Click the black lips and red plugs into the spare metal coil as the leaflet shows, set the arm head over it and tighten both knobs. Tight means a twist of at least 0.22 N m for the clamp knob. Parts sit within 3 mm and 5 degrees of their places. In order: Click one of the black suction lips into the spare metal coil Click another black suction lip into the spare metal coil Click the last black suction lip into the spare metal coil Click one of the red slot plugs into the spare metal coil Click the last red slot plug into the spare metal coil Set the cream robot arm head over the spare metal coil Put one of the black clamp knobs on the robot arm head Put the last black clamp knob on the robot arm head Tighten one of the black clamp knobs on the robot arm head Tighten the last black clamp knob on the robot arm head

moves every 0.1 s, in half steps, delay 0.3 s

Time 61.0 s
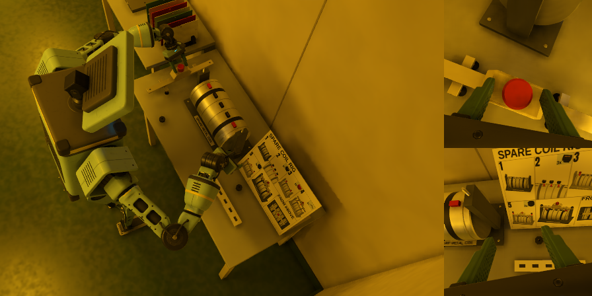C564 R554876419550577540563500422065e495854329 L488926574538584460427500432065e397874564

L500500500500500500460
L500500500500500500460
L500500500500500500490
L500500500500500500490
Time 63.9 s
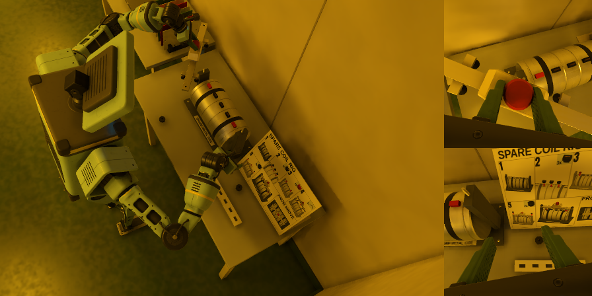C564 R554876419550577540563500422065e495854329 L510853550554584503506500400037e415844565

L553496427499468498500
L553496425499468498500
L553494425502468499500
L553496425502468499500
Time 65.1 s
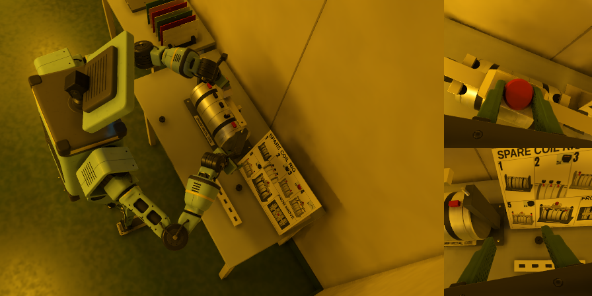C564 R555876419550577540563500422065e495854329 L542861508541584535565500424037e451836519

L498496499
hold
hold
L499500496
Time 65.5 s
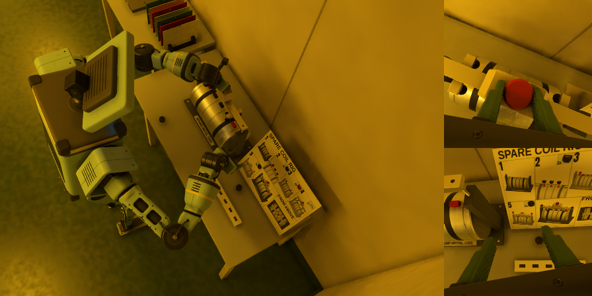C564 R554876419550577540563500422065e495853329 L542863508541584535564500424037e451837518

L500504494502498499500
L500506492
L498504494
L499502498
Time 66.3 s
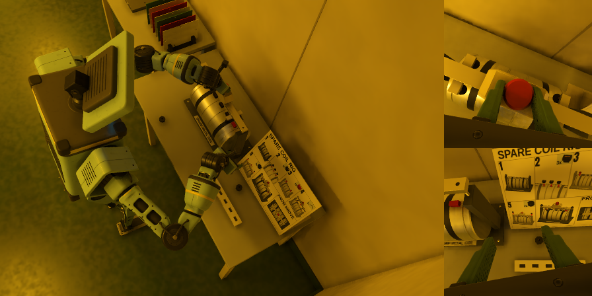C564 R554876419550577540563500422065e495854329 L543866507541584536566500425037e452838517

hold
hold
L498500499
L498504499499502498500
L498508499
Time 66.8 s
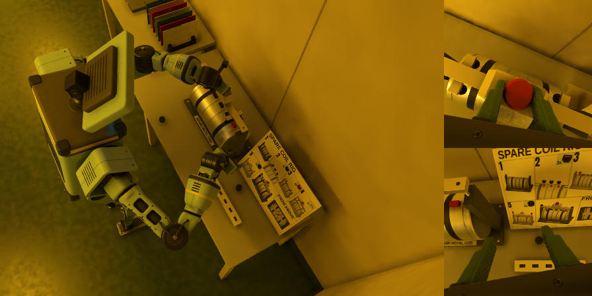C564 R554876419550577540563500422065e495854329 L542866507541584536566500425037e452838517

L498508501
L499508498
L499504498
hold
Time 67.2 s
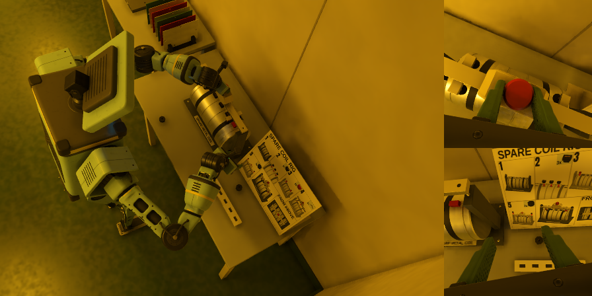C564 R554876419550577540563500422065e495854329 L542868507541584535565500424037e451840518

L498496499
hold
hold
L499506498
L499518498
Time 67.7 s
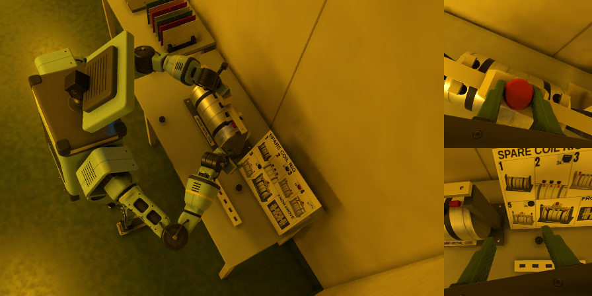C564 R554876419550577540563500422065e495854329 L542870507541584535565500424037e451841519

L498524499
L498518499
L498508499
hold
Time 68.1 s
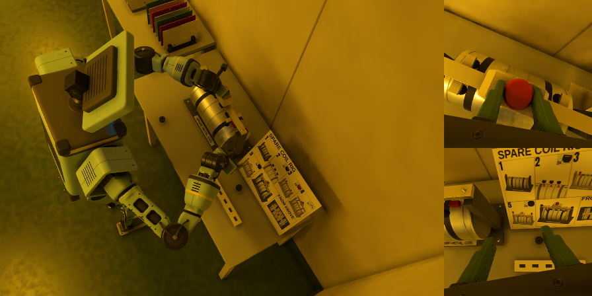C564 R554876419550577540563500422065e495854329 L542874507541584535565500424037e451843519

hold
hold
L500506500501500502528
hold
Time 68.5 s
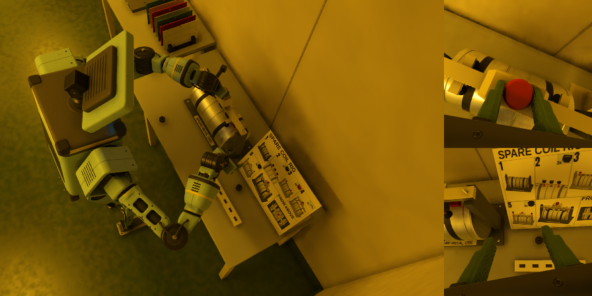C564 R554876419550577540563500422065e495854329 L542874507542584535565499424037e451844519

hold
L500500500
L498496499
L493478496
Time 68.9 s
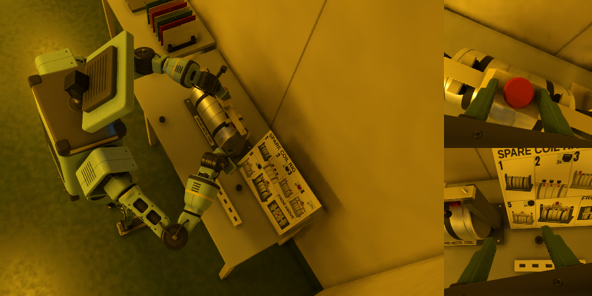C564 R554877419550577540563500422065e495854329 L542875507541584535565499424065e451844519

L487456491500500500490
L476434489
L462426491
L443446513
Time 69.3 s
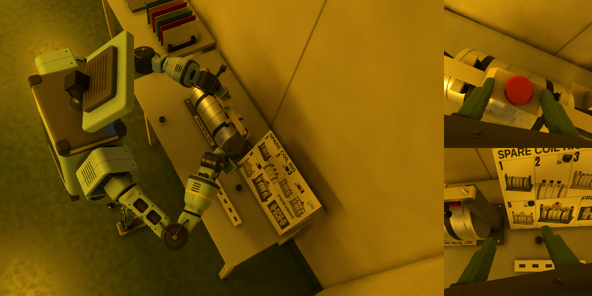C564 R554876419550577540563500422065e495854329 L541872506541584535565500424063e451843519

L425472535e466494579
L418488548e455486591
L421492549e448480585
L436496538e455478566
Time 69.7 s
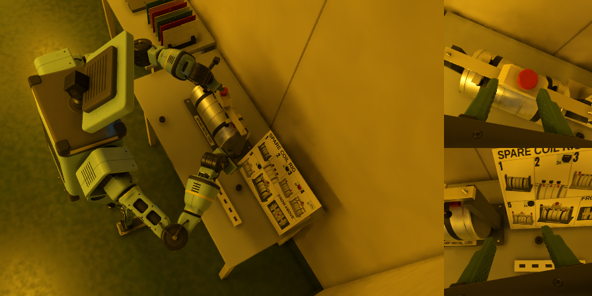C564 R554877419550577540563500422065e495854329 L529859508542584536565500424055e446838531

L456498526e467478543
L477502513e482486522
L493500504
hold
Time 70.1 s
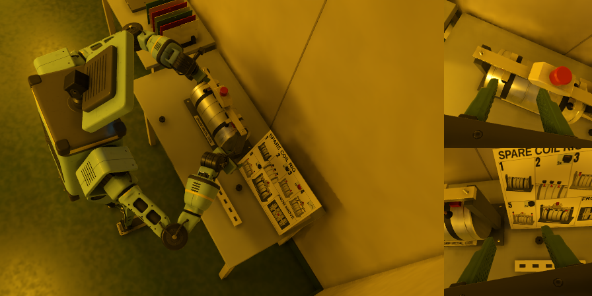C564 R554877419550577540563500422065e495854329 L515858516542584536565500424055e437833545

hold
hold
L500498500 B503505500
B508512500
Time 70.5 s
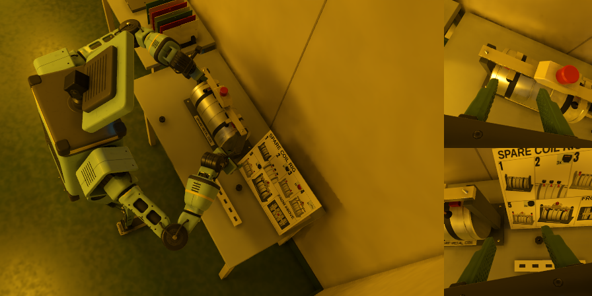C564 R554876419550577540563500422065e495854329 L514858517541584536565500424055e436833546

B514520500
B518526500
B520530500
B520530500
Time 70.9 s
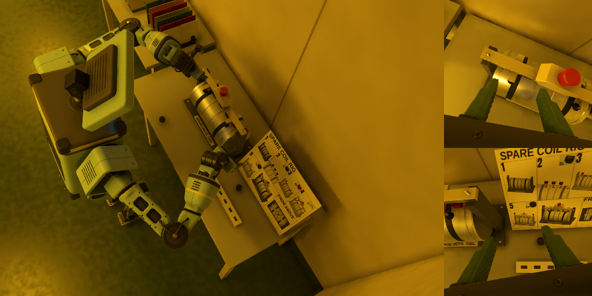C564 R555876424550576541563500422065e496853335 L514857521541584536565500424055e436832552

B519527500
B516523500
B511516500
B505508500
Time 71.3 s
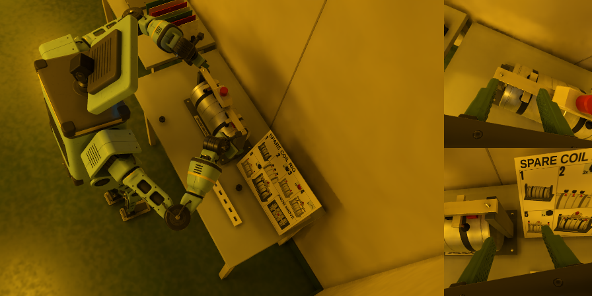C564 R556876441550577540563500422065e497854350 L515858538541584536565500424055e438833567

hold
hold
hold
hold
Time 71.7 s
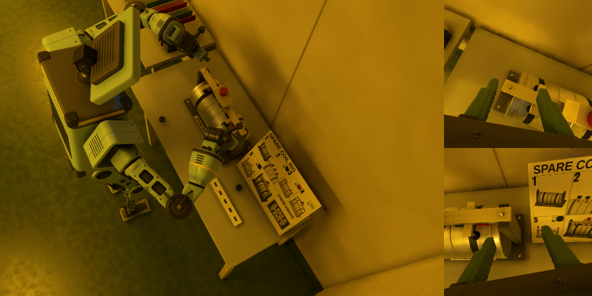C564 R557876447550577540563500422065e497854356 L516858544541584535565500424055e438833573

hold
hold
hold
R505524488500502500490 L489520491
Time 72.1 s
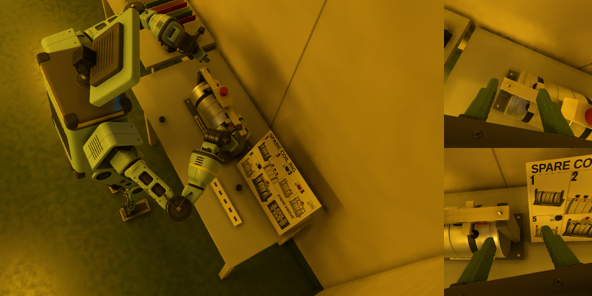C564 R557876446550577540563500422065e497853356 L516858543541584536565500424055e438833573

R511550476500504500500 L474542483498502501500
R516574464500506500500 L463562474499502502500
R520586456500506500500 L455572468499504502500
R521596452500506500500 L449582463499504502500
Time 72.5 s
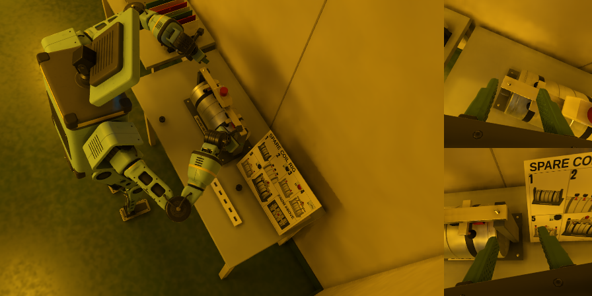C564 R558882443550577539562500421055e496854354 L513862541541584535565500424055e437835574

R521594454500506500500 L449582463499502502500
R521596452500508500500 L449584463499504502500
R521598452500508500500 L450582465499504502500
R521596454500508500500 L450582465497504503500
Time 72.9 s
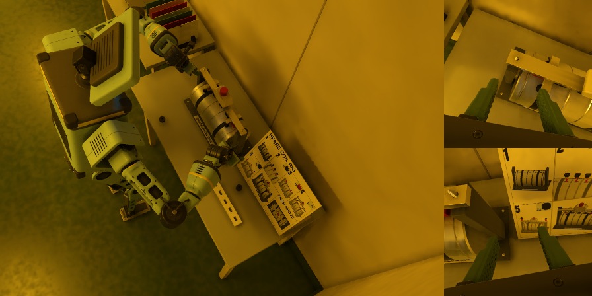C564 R562902434552577537558500419055e491854349 L503879534541585533563500423055e435845576

R520596454500506500500 L449582463
R520594454499506498500 L449584463499502502500e494542494
R520588456499506498500 L451582463499504502500e500520494
R517570466500506500500 L450580465499504502500e500522492
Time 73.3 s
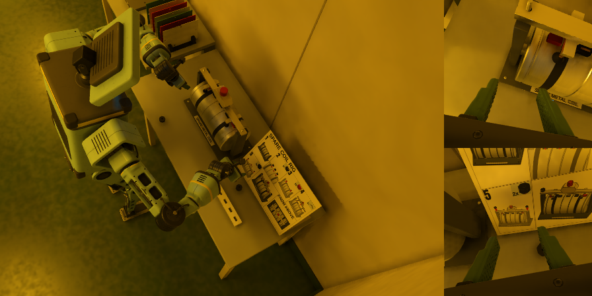C564 R567923423554577534553500415055e489858349 L492897526541586531561500421055e433856576

R511552474500504500500 L450582465499504502500e496540487
R504526486 L449582463497504503500e493550483
R500508494500502500500 L449584463497504503500
L450580465499504502500
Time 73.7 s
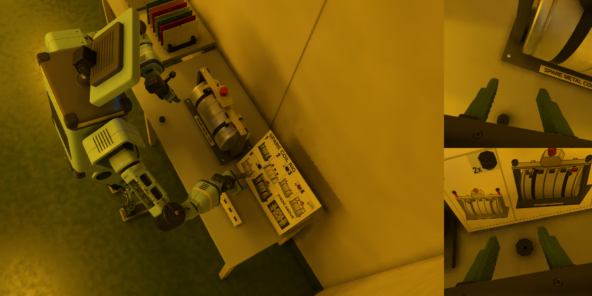C564 R570938416555577532550500414055e488863350 L482913519540587530559500419055e433861575

L452574466
L463560474499502502500e502524480
L474544483e510500486
R502500501 L487522491e508494493
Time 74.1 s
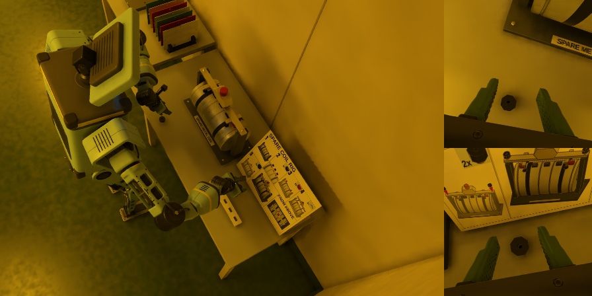C564 R571940415556577532549500413055e488865351 L470933510539588527557500418055e430875569

hold
L500500500
hold
R498502501 L500502500
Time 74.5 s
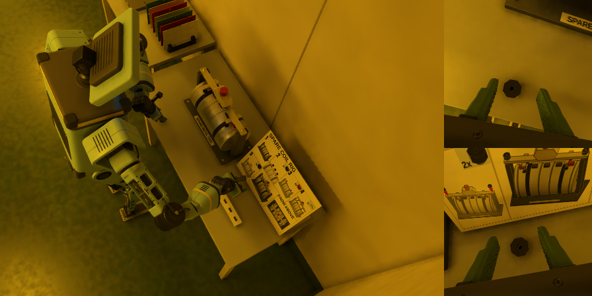C564 R571940415556577532549500413055e488865351 L467939508539588527556500417055e432875567

R497520503 L499520504
R495538504500498500500 L500538508
R495542504 L500544508
R499540502 L500542506
R499536502 L499536504
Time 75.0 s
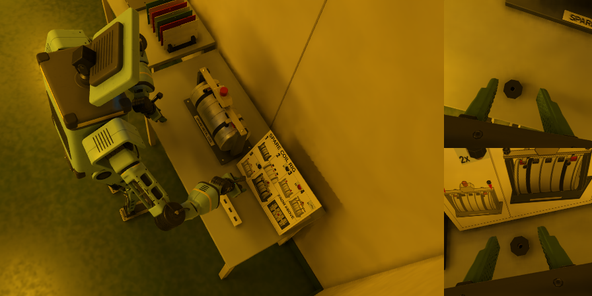C564 R570944416555577532550500413055e488867352 L467943509539588527557500418055e431877567

R498530501 L498530501
R499518498 L500518500500498500500
hold
hold
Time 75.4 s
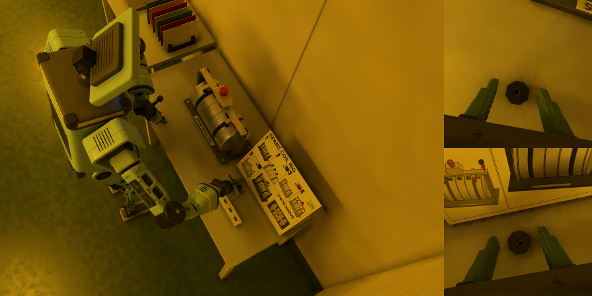C564 R570951416555577532550500414055e488871354 L467951510539588527557500418055e429880567

R500500500500500500460 L500500500500500500460
R500500500500500500460 L500500500500500500460
R500500500500500500460 L500500500500500500460
R500500500500500500469 L500500500500500500462
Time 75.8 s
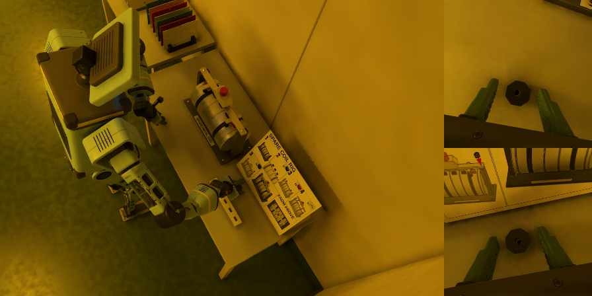C564 R570953416556577532550500413052e488872355 L467952510538588527557500418055e429881566

hold
hold
R500496500 L500496500
R500476500 L500478500
R501454502 L501456502e512476511
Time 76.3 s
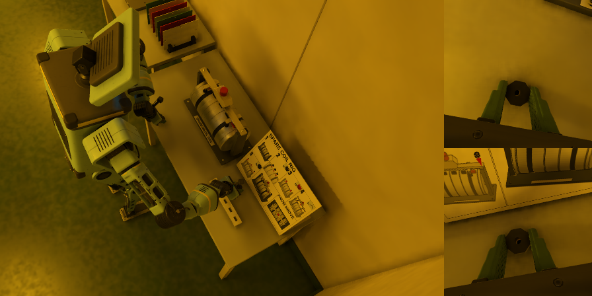C564 R570953416556577532550500414030e488872355 L467952510538588527557500418031e429881566

R499440502 L501440502e512466513
R497432503 L503432503e510466514
R499416502 L506418506e512458517
R497408505 L507410510e512454519
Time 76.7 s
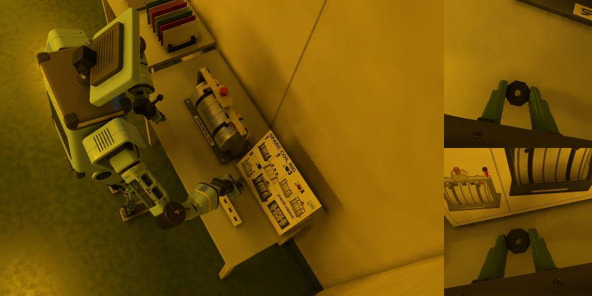C564 R570946416556577532550500413030e488869353 L467946510538588527557500418031e430879567

R498398507 L510402512500500500500e510448520
R497398505 L510402512e516430518
R497400505 L508402512e521414514
R498400507 L510400512e513422515
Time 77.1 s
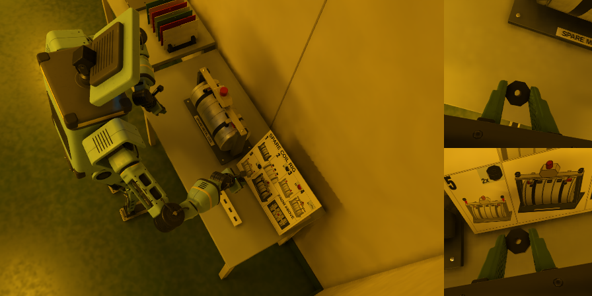C564 R569924417556576532550500413030e488856347 L468924512539588527557500418031e432867572

R496400507 L510402512e508418512
R497398509500502500500 L510402514e503406511
R494400523 L518402518e494416514
R491410538 L528410523
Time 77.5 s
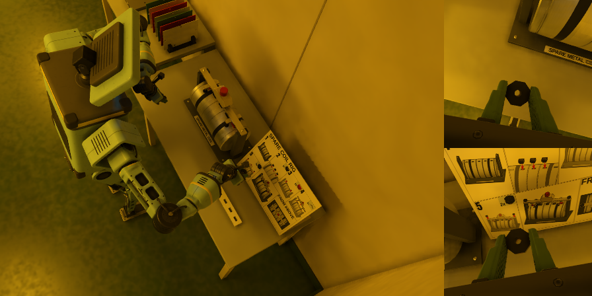C564 R569905418556577532550500414030e487849345 L470905514539588527557500418031e435853574

R486430558 L546424534
R482446579 L564438545500502500500
R478470594 L575460553
R478492599 L580482557
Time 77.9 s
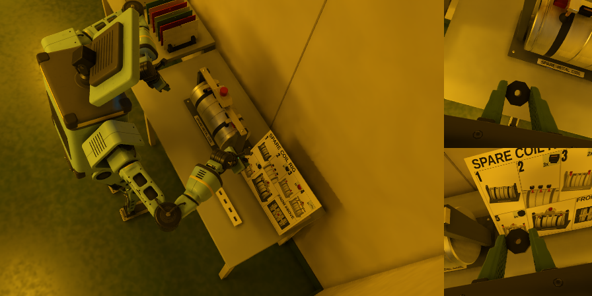C564 R566882426556577532550500413030e490848347 L476883519539588527557500418031e433834578

R478504599 L584496558
R479506590 L584506556
R482506572 L581508553501500498500e505502496
R487506552 L578508550e510500491
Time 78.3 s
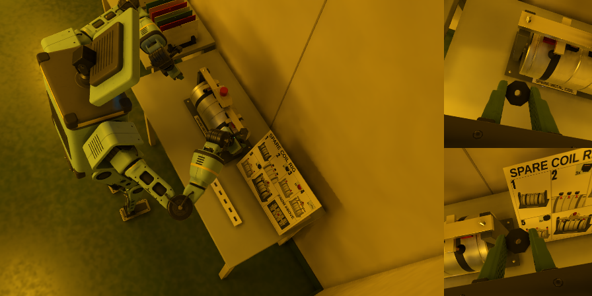C564 R561879447556577532549500413030e501858362 L493877532538589526556500417031e430832581

R494504527 L562506540
L544506528
L521506514
R499500498 L506502505
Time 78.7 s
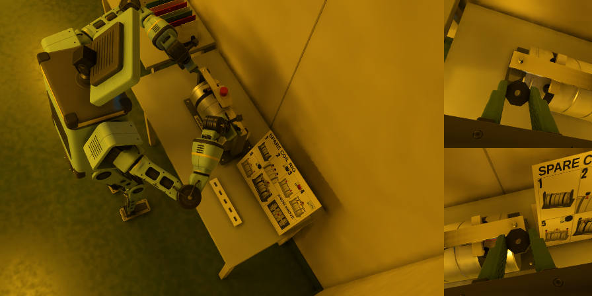C564 R558880459556577532549500413030e506863372 L510878542539588526556500417031e432833580

L500500500
hold
hold
hold
R516502510 L511502507
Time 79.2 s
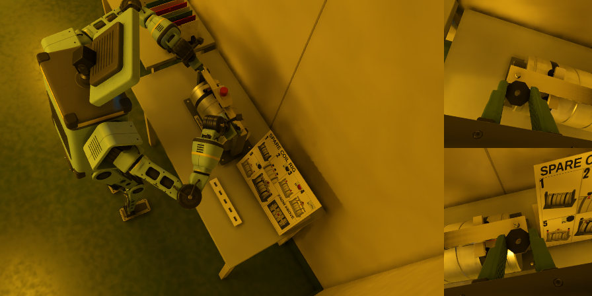C564 R558880459556577532549500413030e506863372 L512879544539588526556500417031e432833579

R531504520 L524506516
R537504524 L529508520
R534504523 L526508517
R519508513 L514508510
R505514503 L503512503
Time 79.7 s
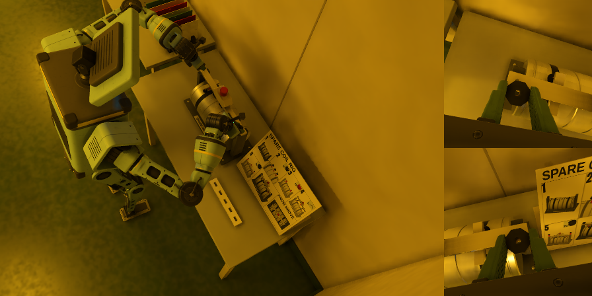C564 R564881462556577532549500413030e508864376 L516880547539588526556500417031e433834578

R499514498 L500512500
R499512498 L499514498
R500512500 L500514500
R501512502 L500512500
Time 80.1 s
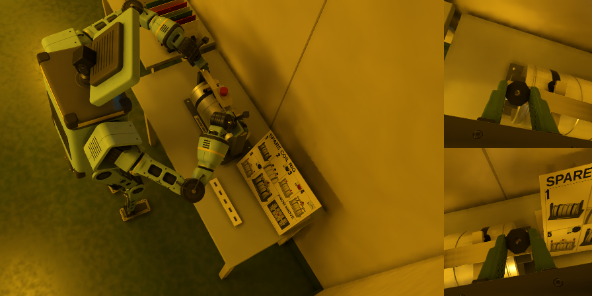C564 R566883464556577532549500413030e508865379 L518882548539588526556500417031e434835578

R500508500 L500508500
hold
hold
hold
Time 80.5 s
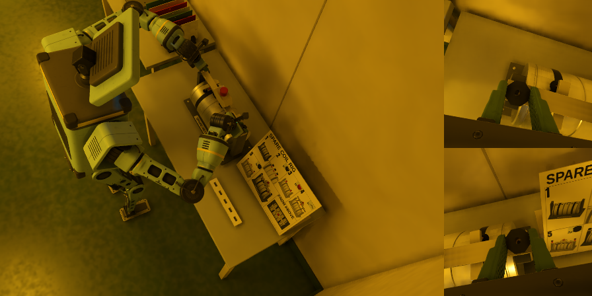C564 R566885464557576532549500413030e508866378 L518885548539588526556500417031e434837578

hold
hold
hold
L502496499
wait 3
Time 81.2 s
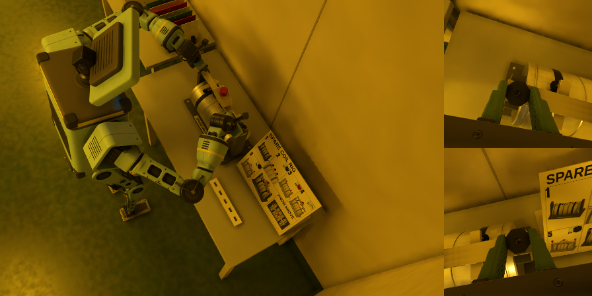C564 R566885464557576532549500413030e508866378 L518885548539588526556500417031e434837578

R498492501
R495476497
R483472491
R470484484
R478496490
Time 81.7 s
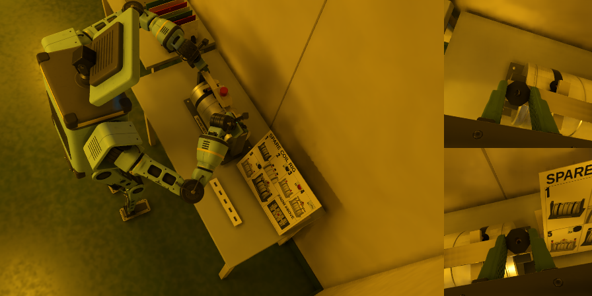C564 R566884464556577532549500413030e508866378 L518885548539588526556500417031e434837578

hold
hold
R502500499
hold
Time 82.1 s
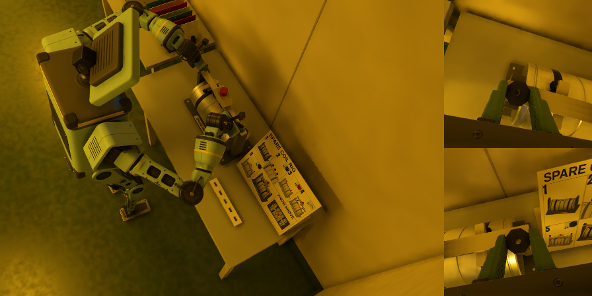C564 R562880462556576532549500413030e507864375 L518885548539588527556500417031e434837578

R504500501
R512502507
R518504511
R520504511
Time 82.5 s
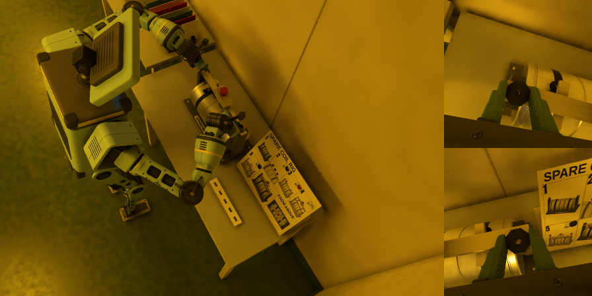C564 R562880462556577532549500413030e507864376 L518885548539588526556500417031e434837578

R515506508
R507510502
R502514499
R502514499
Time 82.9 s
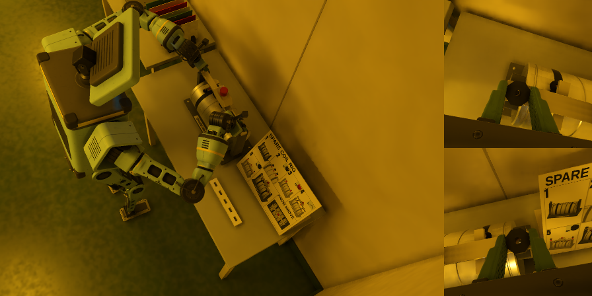C564 R566881464556577532549500413030e508864379 L518885548539588526556500417031e434837578

R500514500
R500514500
R500510500
hold
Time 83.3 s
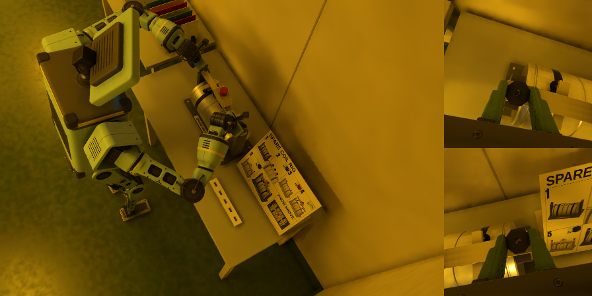C564 R566884464556577532549500413030e508865378 L518885548539588526556500417031e434837578

R499502498
hold
hold
R499502498 L499504498
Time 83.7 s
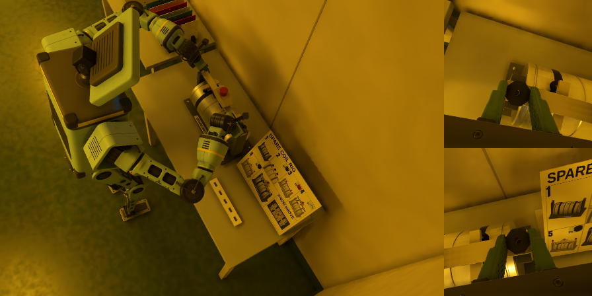C564 R566885464556576532549500413030e508866378 L518885548539588526556500417031e434837578

R499506498 L499506498
R499508498 L500506500
L500504500
R499502498
R499502498500500500514 L501500498500500500515
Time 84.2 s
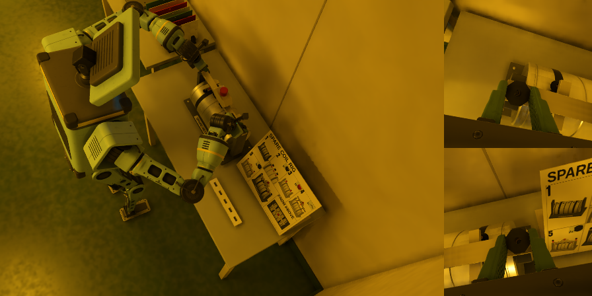C564 R566886464556576532549500413030e507866378 L518886548539588526556500417031e434837578

hold
hold
hold
R500500500499500502500 L499500502499500502500
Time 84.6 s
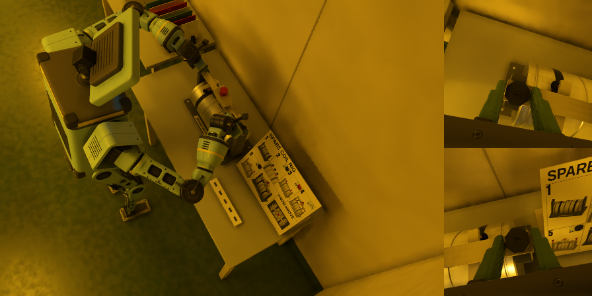C564 R566887464556576532549500413044e507866378 L518886548539588526556500417042e434837578

R500502500491500513500 L498502501493500511500
R500504500485500526500 L500504500487500521500
R501504502482500531500 L498506501483500526500
R500504500483500532500 L498504499481500527500
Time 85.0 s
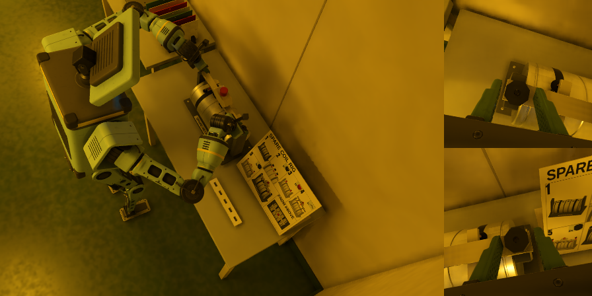C564 R566887464553580530549500413044e508866379 L518886548536590524556500417046e434837577

R498502499483500532500 L498502499483500526500
R498502499483500532500 L498502499483500526500
R498502499480500531500 L498502499483500526500
R498502499480500531500e518468553 L498502499483492526500
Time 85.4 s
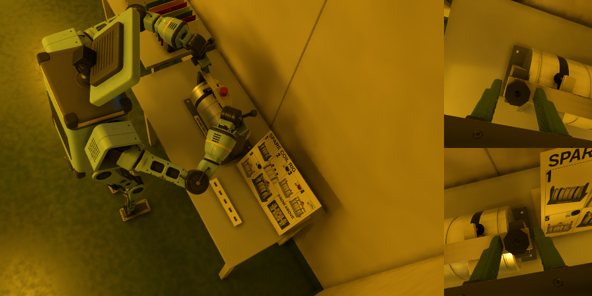C564 R566888464532593518550500413044e513862390 L518887548517598512556500417046e438838573

R499502498482502531500e517460549 L498500499488456514500
R499500498483502528500 L499500498497418503500
R498496499491500517500e507474531 L498500501500400500500
L501500502500398500500
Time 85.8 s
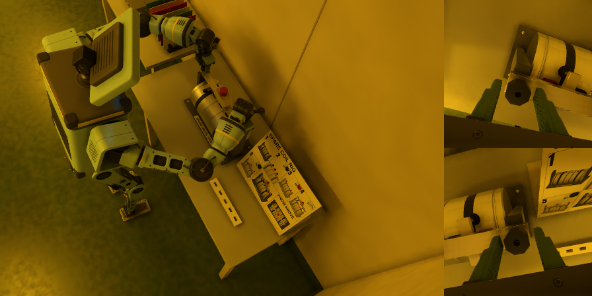C564 R565888464511599506550500413044e516858399 L518887548501600500562500421046e443838567

L500500500500398500500
L499500498500398500500
L500500500502396499500
L501500502500404500500
